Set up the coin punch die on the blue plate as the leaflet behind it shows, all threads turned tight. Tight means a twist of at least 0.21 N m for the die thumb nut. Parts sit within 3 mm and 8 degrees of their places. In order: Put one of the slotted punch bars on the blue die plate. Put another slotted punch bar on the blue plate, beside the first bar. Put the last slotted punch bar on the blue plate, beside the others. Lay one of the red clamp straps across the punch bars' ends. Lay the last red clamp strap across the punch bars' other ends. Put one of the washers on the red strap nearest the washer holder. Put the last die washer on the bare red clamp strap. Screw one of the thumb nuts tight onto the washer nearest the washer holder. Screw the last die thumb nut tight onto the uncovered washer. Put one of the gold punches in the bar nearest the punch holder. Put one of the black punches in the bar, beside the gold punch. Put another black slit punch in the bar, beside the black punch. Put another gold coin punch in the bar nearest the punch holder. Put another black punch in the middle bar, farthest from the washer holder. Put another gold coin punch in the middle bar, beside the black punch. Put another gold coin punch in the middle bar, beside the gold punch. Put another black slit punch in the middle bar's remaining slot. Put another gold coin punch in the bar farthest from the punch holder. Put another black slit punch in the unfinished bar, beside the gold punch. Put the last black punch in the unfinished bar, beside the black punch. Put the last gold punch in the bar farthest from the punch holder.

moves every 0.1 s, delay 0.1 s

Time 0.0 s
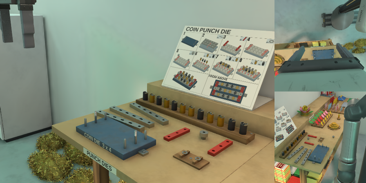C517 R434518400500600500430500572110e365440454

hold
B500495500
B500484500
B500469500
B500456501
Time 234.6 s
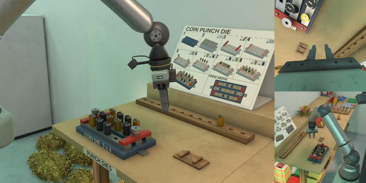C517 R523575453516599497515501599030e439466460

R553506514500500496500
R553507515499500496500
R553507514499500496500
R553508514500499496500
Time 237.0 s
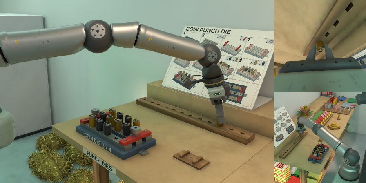C517 R573590468527596496514500599029e469519459

R500500500
hold
R500498500
R500488500
R500477500
R499469500
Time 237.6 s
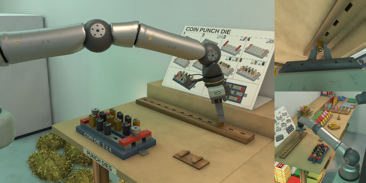C517 R573588468527596496515500599022e469518459

R495468498
R484471494
R472476490
R463480487
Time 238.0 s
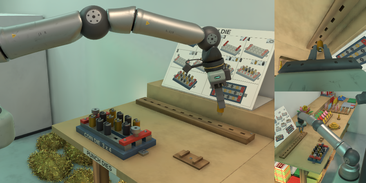C517 R571575466527596496515500599022e465506460

R457485483
R452489482
R450492482e467455502
R450495481
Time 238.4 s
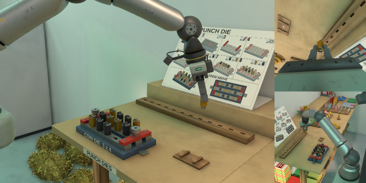C517 R553568459528596496514500599022e451480462

R451497481
R451498481
R451499481
R451500482
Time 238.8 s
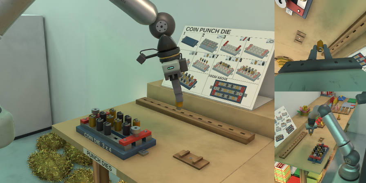C517 R531566451528596496514500599022e437464460

R451502482
R452504482
R452506482
R452509482
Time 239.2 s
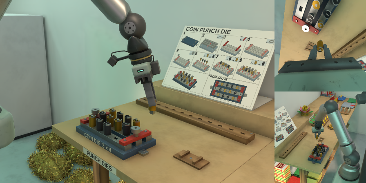C517 R510567442528596496514500599022e425453454

R453512482
R460516485
R470521489
R482523493
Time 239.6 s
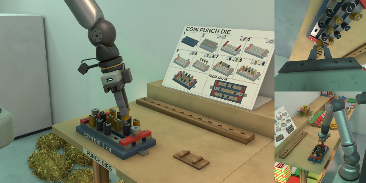C517 R490573434528596496514500599022e416447447

R493521497
R499514499
hold
hold
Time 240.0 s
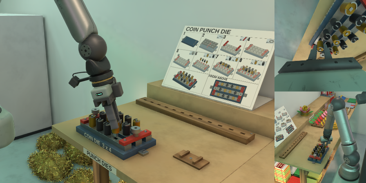C517 R485581432527596496515500599022e421449444

hold
hold
R500500500
R500502501
R500503500
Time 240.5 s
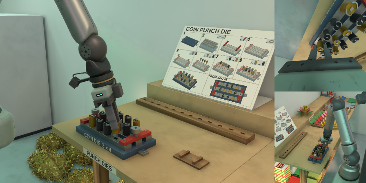C517 R485582432527596496514500599022e421449444

R499504500
R499504500
R500504500
R500505500
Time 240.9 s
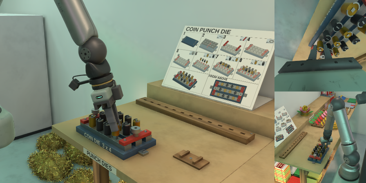C517 R485583432527596496514500599022e422450444

R500505500
R500504500
R500504500
R500503500
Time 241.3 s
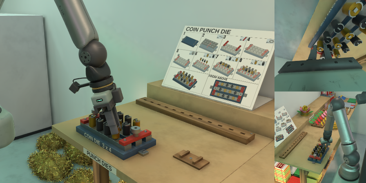C517 R485585432527596496515500599022e424451443

hold
hold
R500500500500500500510
R500500500500500500508
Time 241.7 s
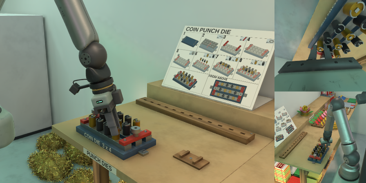C517 R485586432527596496515500599022e425451443

hold
hold
hold
hold
R500490500
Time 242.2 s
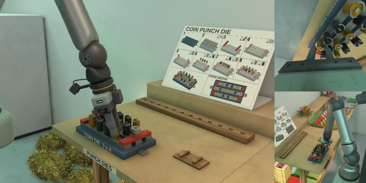C517 R485586432527596496515500599030e425451443

R500479500
R499471501500501500500
R499468502500503501500
R496462509501511505500e469489511
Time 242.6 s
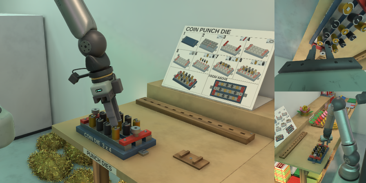C517 R485577433527596496516500599030e418448445

R491458517503520509500
R488458525504527511500
R488462532505529511500
R491470535506527510500
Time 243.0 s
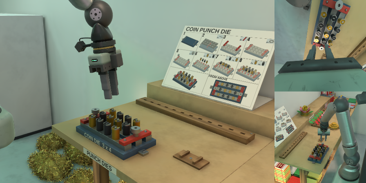C517 R481559441513599494546499589030e405444449

R494480532506523509500
R497492524504516506500
R498502515503509503500
R499504507502504501500
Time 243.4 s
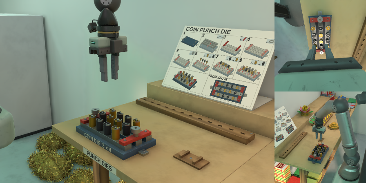C517 R478552453501600499570500571030e402443451

hold
R500500500500500500500
hold
hold
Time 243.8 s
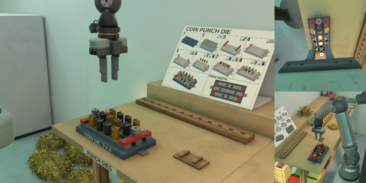C517 R478552454500600500572500570030e403444452

hold
hold
hold
hold
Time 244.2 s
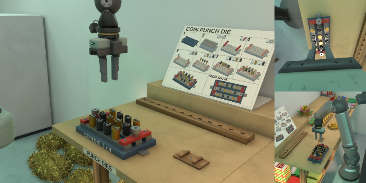C517 R478552454500600500572500570030e403444452

done
